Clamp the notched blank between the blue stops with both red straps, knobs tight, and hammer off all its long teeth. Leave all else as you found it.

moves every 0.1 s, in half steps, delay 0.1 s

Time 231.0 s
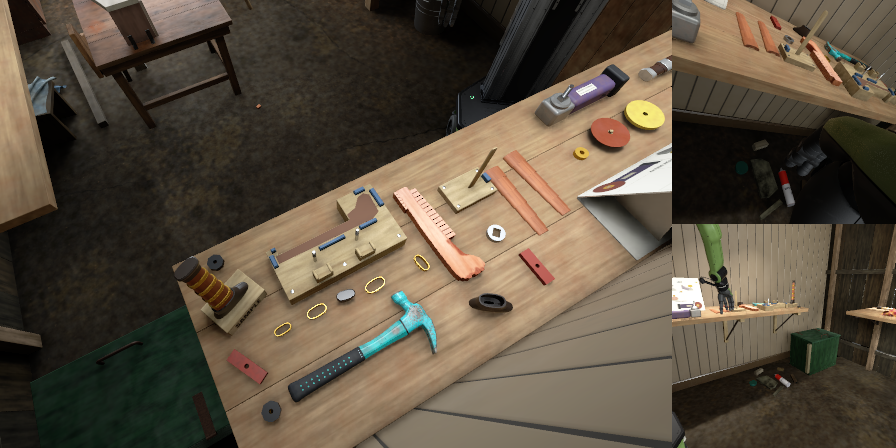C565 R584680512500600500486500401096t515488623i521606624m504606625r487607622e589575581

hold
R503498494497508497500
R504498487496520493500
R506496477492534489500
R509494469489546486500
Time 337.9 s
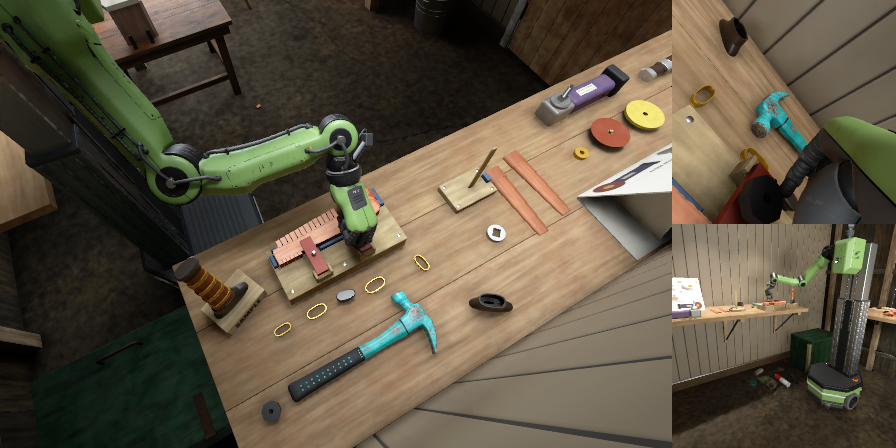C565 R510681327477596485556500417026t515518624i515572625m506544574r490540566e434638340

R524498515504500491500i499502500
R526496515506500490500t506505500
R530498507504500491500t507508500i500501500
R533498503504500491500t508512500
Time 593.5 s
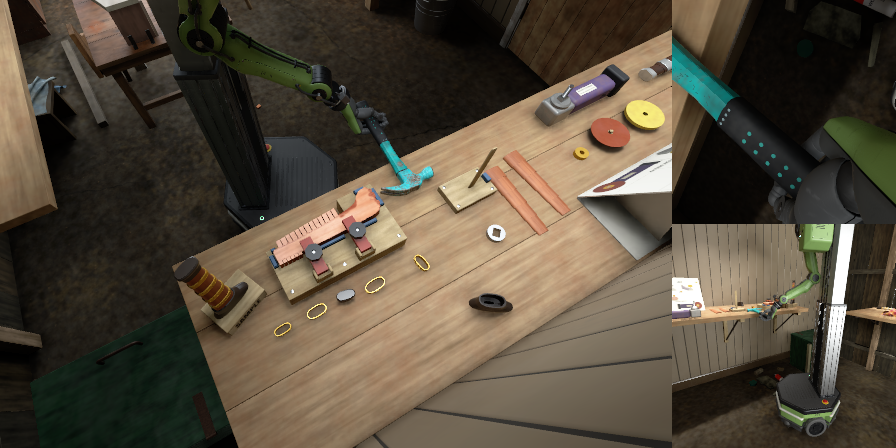C565 R533706429593521529490593465000t516552619i523557624m504543620r487552622e431631426

hold
hold
R502498496t504524485
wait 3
Rt503518490i497483492m500498499
Rt501505498i499495499m500499500
Rt500499500i501501500m500501500r500501500
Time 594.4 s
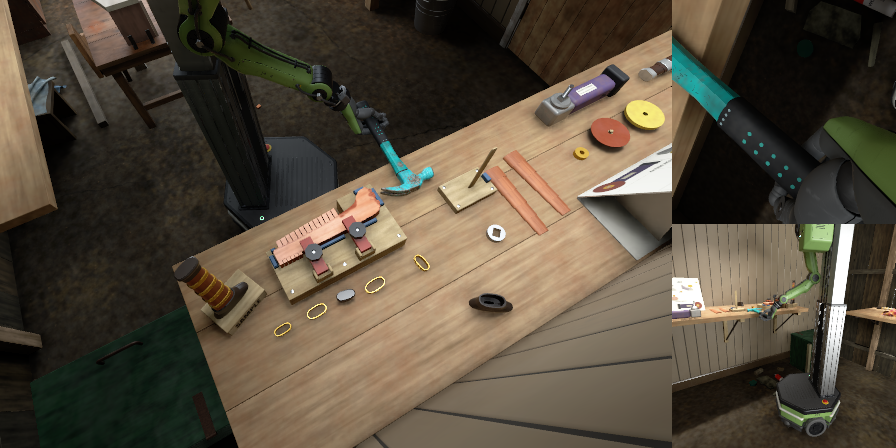C565 R533706429593521529490593465000t516551620i522558624m504543620r487552622e431631426

Rt500498500i501501500m500503500r500503500
Rt500497499i501502499m500504500r500504500
Rt499494501i500503500m500507501r500506500
Rt498478504i500515501m499519504r500512500
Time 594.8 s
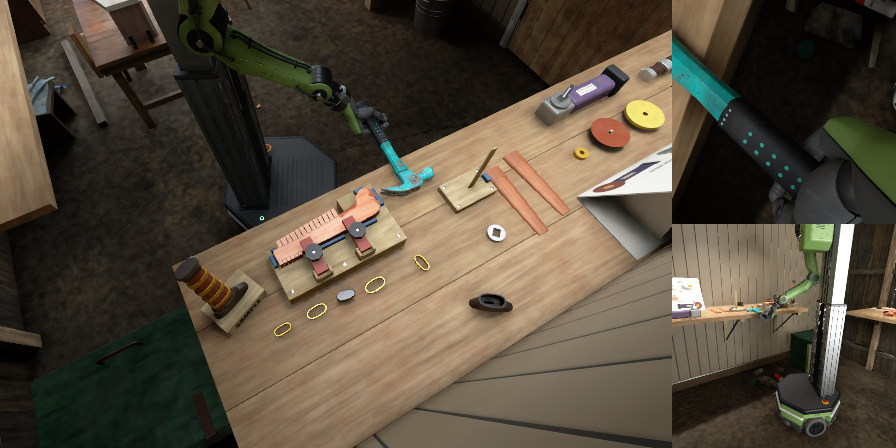C565 R533706429593521529490593465000t517550619i523561624m504545619r487555622e431631426

Rt498470505i500525501m499523505r500521500
Rt499475503i499525499m500518503
Rt500486501i497510499m500515501
Ri498496500m500509501
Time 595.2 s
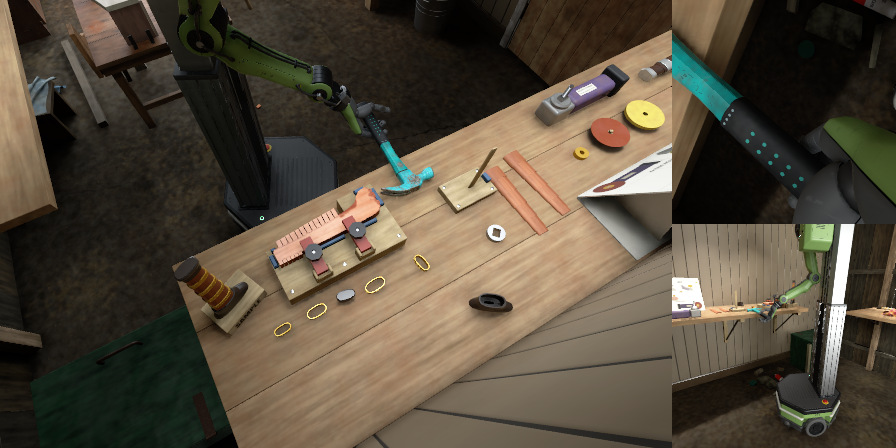C565 R533706429593521530490593464044t515520624i522588624m504571624r487576622e431631425

Rt500497500i499490501m500506501
R501500497t500494501i500495501m500506501r500504500
R502500484503506498500t500487500i500508500m500513500r500513500
R507500471507510496500t500480500i500518500m500520500r500519500
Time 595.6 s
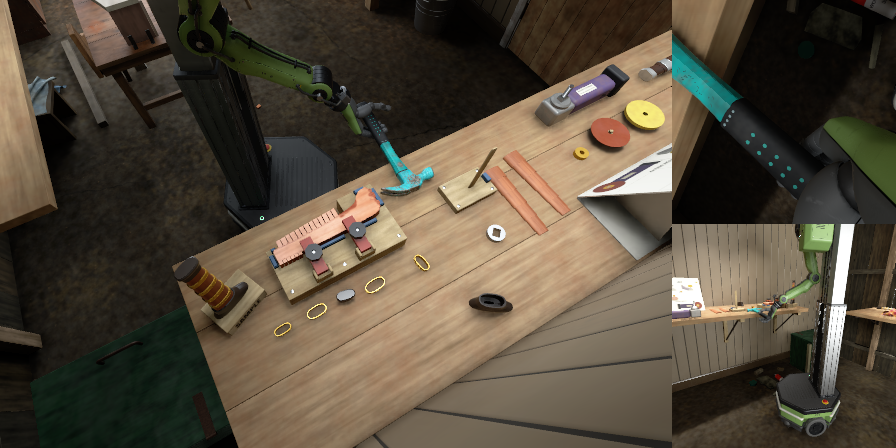C565 R533705428594520528490593465055t515512625i521583626m504582625r487582622e431632425

R510498462506508494500t500476499i500520500m500524500r500520500
R515496461502506492500t500482498i500513499m500518499r500517500
R515496461499504491500i500508498m500509499
R516496463499502491500
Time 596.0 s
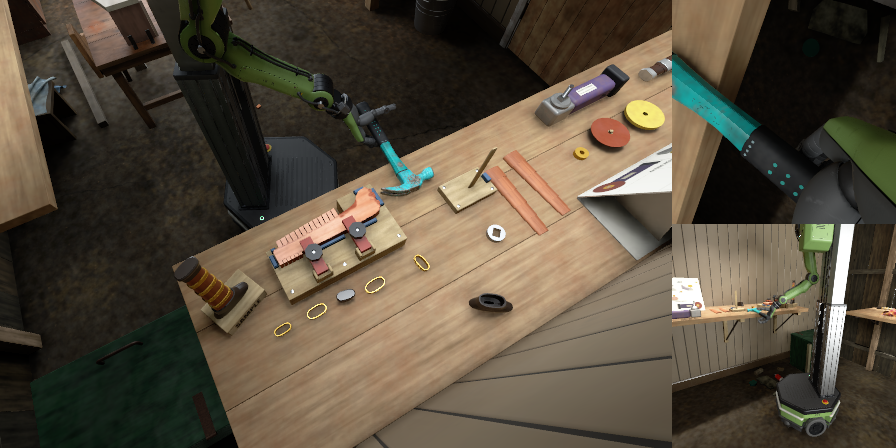C565 R536705421596515524493594468096t515489623i521601626m504605625r487604622e432632421

R518496462499502491500t500499500
R518496462499502491500
R519494463499502491500
R518494466499502491500
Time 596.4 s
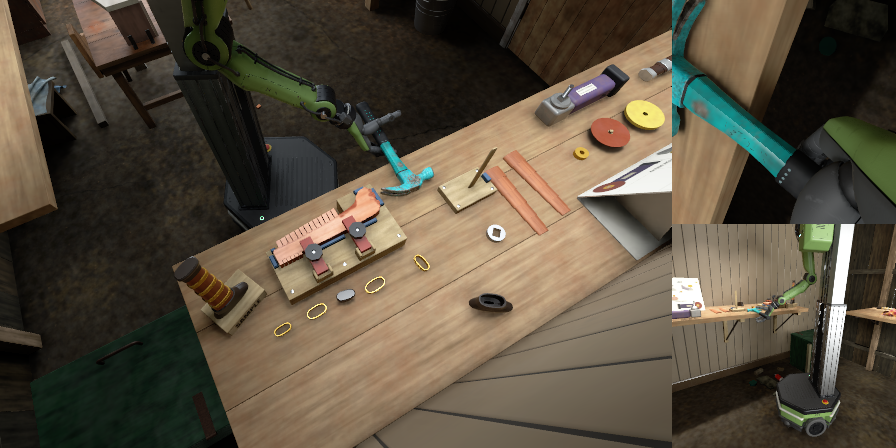C565 R539704413597509523499594467096t515487623i521603625m504606625r487607622e435632416

R518494476500500493500
R517494486498500494500
R517494493499500496500
R516494494501500497500
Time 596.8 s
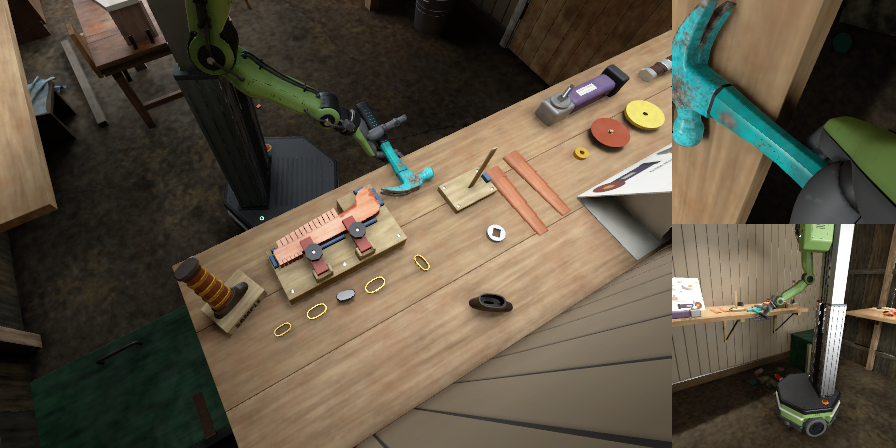C565 R543702408597504522504594466096t515488623i521603625m504606625r487607622e438632412

R508496497501500497500
hold
Ri500504499
hold
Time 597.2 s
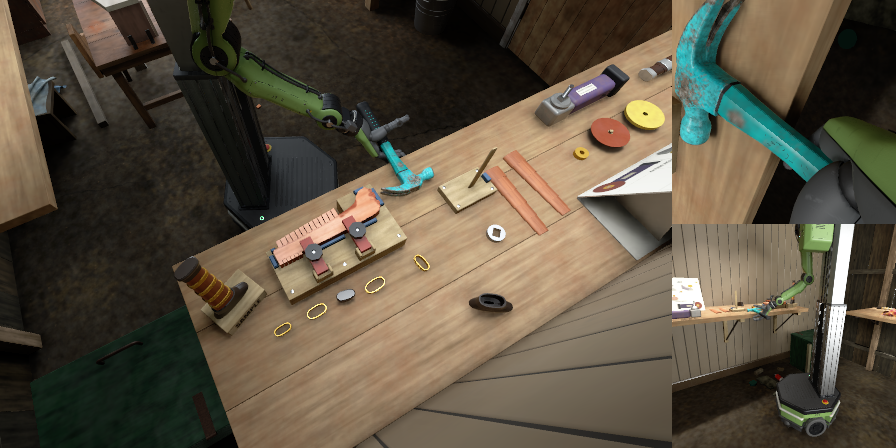C565 R544702408597502522505594466096t515488623i521604625m504606625r487607622e439632412

Ri500504499
Ri500501500
Ri500499500
hold
hold
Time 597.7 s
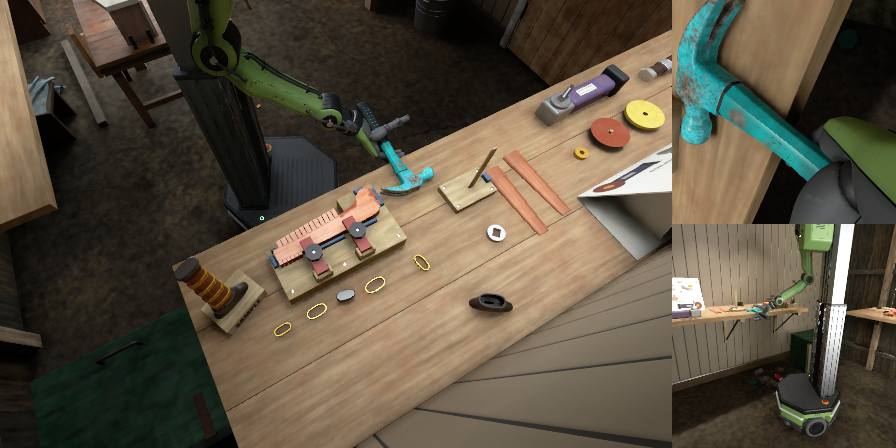C565 R544702408597502522505594466096t515488623i521606624m504606625r487607622e439632412

R499502503
hold
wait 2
R503500501
R506500501
